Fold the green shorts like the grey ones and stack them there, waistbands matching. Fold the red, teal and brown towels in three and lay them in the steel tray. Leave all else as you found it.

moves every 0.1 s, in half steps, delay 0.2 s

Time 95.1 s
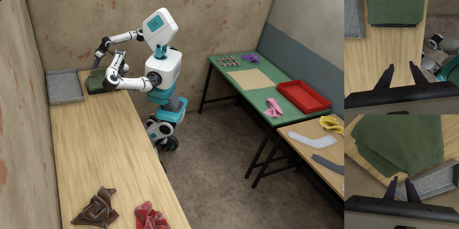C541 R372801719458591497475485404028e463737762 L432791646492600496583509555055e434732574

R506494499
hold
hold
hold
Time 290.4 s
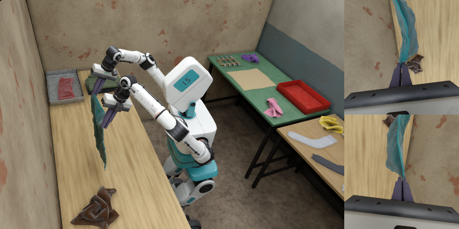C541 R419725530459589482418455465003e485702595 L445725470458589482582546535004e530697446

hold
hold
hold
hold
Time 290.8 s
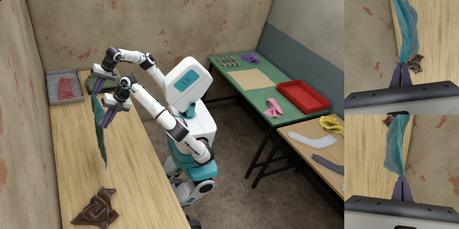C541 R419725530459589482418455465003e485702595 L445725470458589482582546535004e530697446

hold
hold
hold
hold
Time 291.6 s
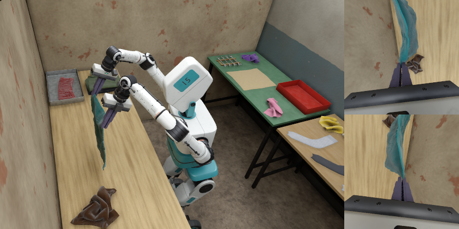C541 R419725530459589482418455465003e485702595 L445725470458589482582546535004e530697446

hold
hold
hold
hold
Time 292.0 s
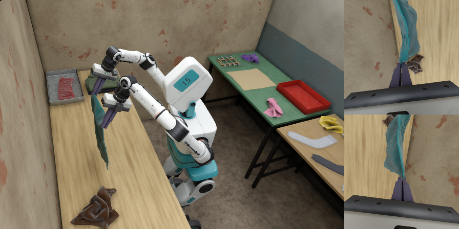C541 R419725530459589482418455465003e485702595 L445725470458589482582546535004e530697446

hold
hold
hold
hold
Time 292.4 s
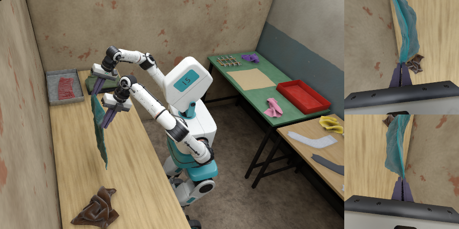C541 R419725530459589482418455465003e485702595 L445725470458589482582546535004e530697446

hold
hold
R490504498500500502500 L493504496
R481508493499500504500 L484510492500502502500
R471514491497500505500 L472520487499502504500
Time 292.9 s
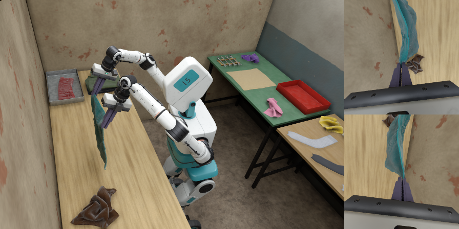C541 R419725530459589482418455465003e485702595 L445725470458589482582546535004e530697446

R464520489497500505500 L466528481497500505500
R458530487496500507500 L460536479496500507500e493510488
R456538485498500508500 L460544479498500508500
R464544487499500506500 L467550483498500508500
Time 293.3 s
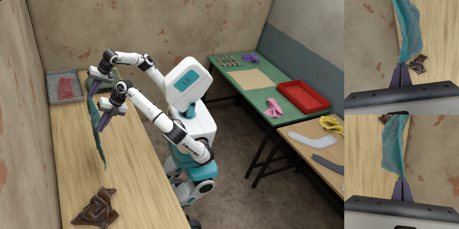C541 R412729528456588481419452466003e483704594 L438730467456587481581548534004e528699444

R472550487497500505500 L472556487
R485556494 L483560494
R496558501e496512524 L496560499500500502500e499510479
R513556505500500498500 L513556505500500500500e507502481
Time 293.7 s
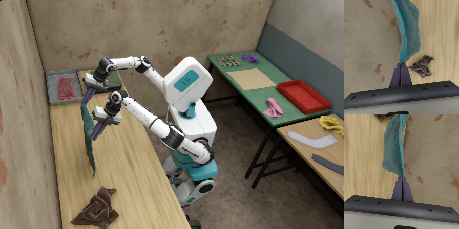C541 R405740525452585479422448467003e479708595 L431742463452586480579552534004e526702440

R531550510503500497500 L532550512501502496500e511500482
R543540517503500495500 L545540518502502492500
R550532523502500490500 L550532523504500491500
R554530524502500490500 L554528524504500491500
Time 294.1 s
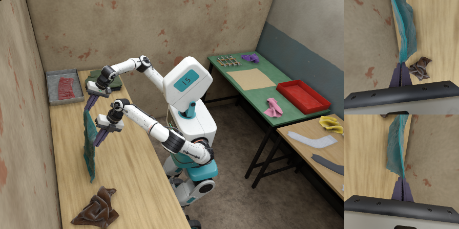C541 R408751526453586480421449466003e479711601 L434753465453586480579551534004e527704435

R554530522504500491500 L554530522502500490500
R552532522504500491500 L552532522502500490500e513494491
R550536521504500491500 L548536521504500491500e510496492
R548540521504500491500 L546540520504500491500e507500489
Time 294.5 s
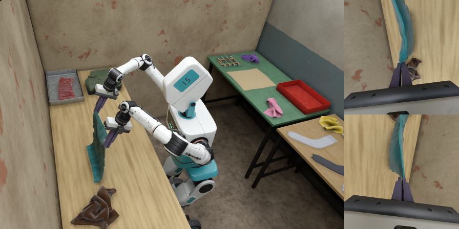C541 R421758532459589483418455465003e481712609 L447761470459589482582545535004e530704432

R546540520502500490500 L546542520504500491500e504504491
R546540520502500490500 L545542520502502490500e502504492
R546542520504500491500 L545542520502502490500e501504494
R545542518504500491500 L545542518504500491500e500504494
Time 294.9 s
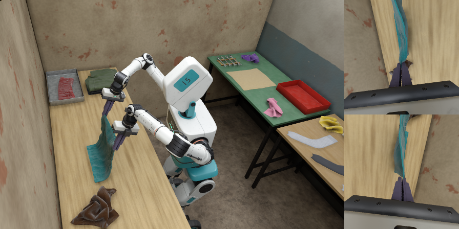C541 R431767536465592485415461464003e483714615 L457770475464592485585539536004e532703430

R545544520505500489500 L543542517504500491500e498506493
R545544520505500489500 L543544519505500489500e495508495
R543544519505500489500 L543544519505500487500e493508496
R543544517505500489500 L543544517505500487500
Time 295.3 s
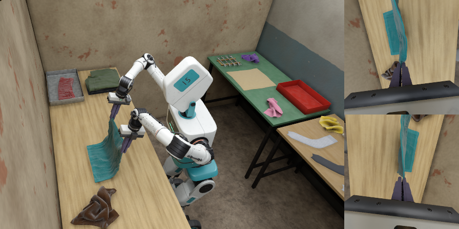C541 R441777541471595488413468463003e484717620 L467779479470595487587532537003e532704428

R543546517505500487500 L543546517505500487500
R543546517505500487500 L543546519505500487500
R543546519505500487500 L543546519505500487500
R543546519506500485500 L543546517506500485500
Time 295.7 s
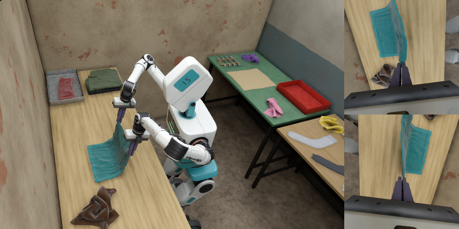C541 R451787545479597491411477462003e484720623 L477789483479597491590523538003e530706427

R541546517506500485500e497508503 L541546517506500485500e488512499
R535544515505500487500 L537544516507500487500
R531538514505500489500 L531538514505500489500
R524528510505500489500 L524528510504500491500
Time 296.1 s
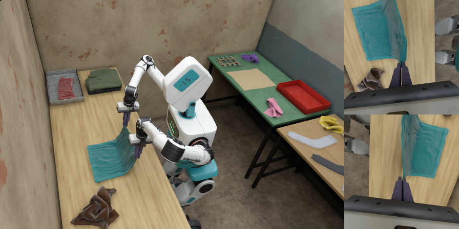C541 R460797549489599495409488461003e484723625 L486800487489599495591512539003e527709427

R517518506502500492500 L516520508504500493500
R510510502501500496500
L502502500500500498500
hold
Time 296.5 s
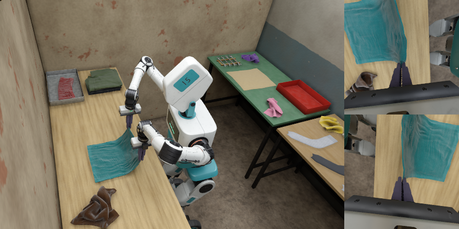C541 R465803551495600498408494461003e483725625 L490805489495600498592505539003e525712427

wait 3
R503500503 L505500503
R511502507500500498500 L513502505500500498500
R520504511 L520504509
R525504515501500496500 L526504513501500496500
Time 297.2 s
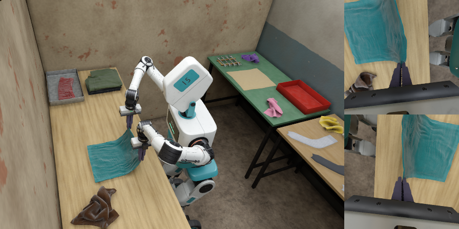C541 R465803551495600498408495461003e483725625 L491805489495600498592505539003e525712427

R527504517 L527504515
R527504515503500497500 L527504515503500497500e500494508
R522504512 L522504512503500497500
R515502508 L515504506501500496500
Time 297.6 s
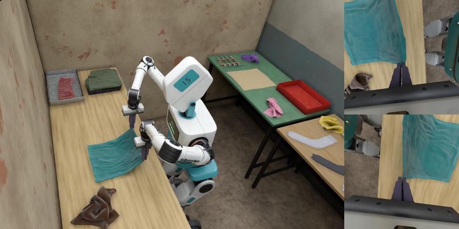C541 R470804554497600498408496461003e484727629 L496806492497600498592504539003e524712428

R507502504500500498500 L507502504
hold
hold
hold
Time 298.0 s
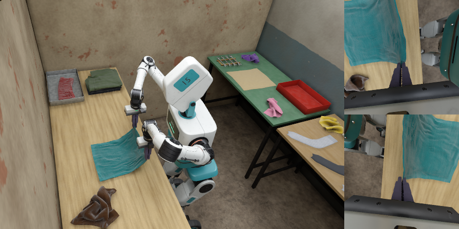C541 R474804556498600499408498461003e485727630 L499807493499600499592502539003e524711429

hold
hold
R492500498 L495500497
R484500498 L487500495
R476500496500500498500e495494488 L478502490
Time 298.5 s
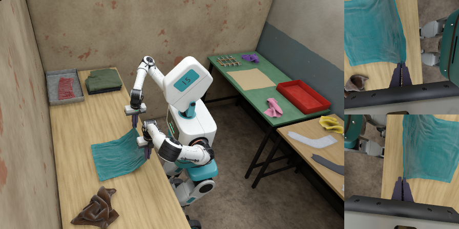C541 R474805556498600499408498461003e485727630 L499807493499600499592501539003e524711429

R469502492 L472504487
R462506488500500498500 L467506485502500499500
R458510485501500496500 L461506484503500497500
R457514483501500496500 L461512484501500496500
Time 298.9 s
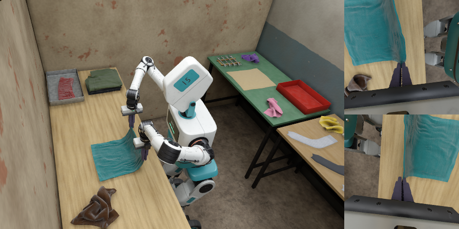C541 R467805554499600499408499461003e484726628 L494807491499600500592501539003e523713427

R459520483503500497500 L465520485501500494500e485518500
R463526484503500495500 L469524486501500494500
R467528485501500494500 L468524488503500495500
R469530486501500494500 L470528488504500493500
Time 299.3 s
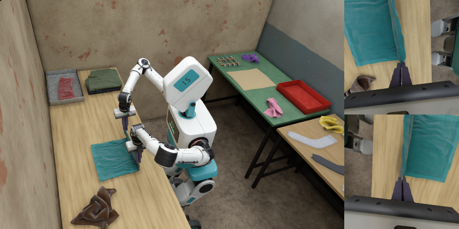C541 R458809551503600501408503461003e479727621 L486811487503600501592497539003e521717426

R468530488504500493500e476506463 L472530489504500493500
R468532488504500491500 L474530489504500491500
R470534486504500491500 L474530489504500491500
R472536489504500491500 L476532490504500491500
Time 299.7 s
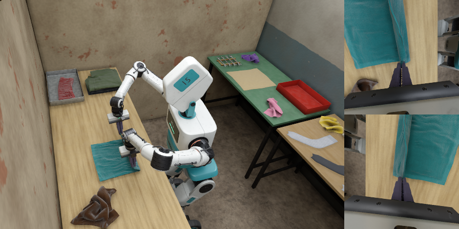C541 R451815548509600504408509461003e473729614 L479817485508600504592491539003e517724426

R472534489504500491500 L476532488505500489500
R474532489505500489500 L476530488505500489500
R474532487504500491500 L476528490504500491500
R478528490502500492500 L479524493502500492500
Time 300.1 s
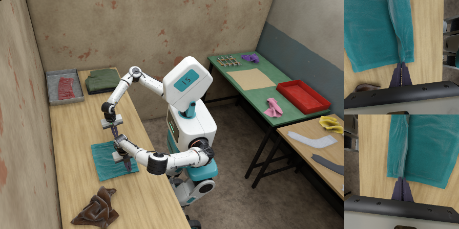C541 R445823545517598507409518461003e467734605 L474824482517598508590482539003e512732426

R481522493502500492500 L483518494501500494500e486516513
R487516495 L489514495501500494500
R491512496502500499500 L492510498503500497500
hold
